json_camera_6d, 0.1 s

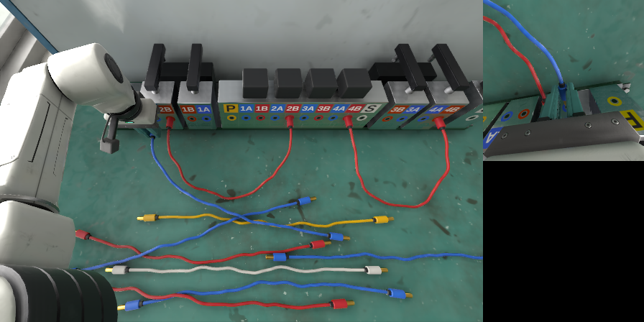R -236 -78 534, 0 26 97, -100 -1 0, 15. Base. Head 0 67. Camera 543, 0 -39 -92
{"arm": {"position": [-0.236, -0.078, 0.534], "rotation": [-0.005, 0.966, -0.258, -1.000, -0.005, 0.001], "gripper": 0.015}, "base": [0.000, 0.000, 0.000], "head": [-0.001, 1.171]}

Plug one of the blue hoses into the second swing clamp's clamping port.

{"arm": {"position": [-0.237, -0.080, 0.533], "rotation": [-0.005, 0.966, -0.258, -1.000, -0.005, 0.000], "gripper": 0.000}, "base": [0.000, 0.000, 0.000], "head": [-0.001, 1.170]}
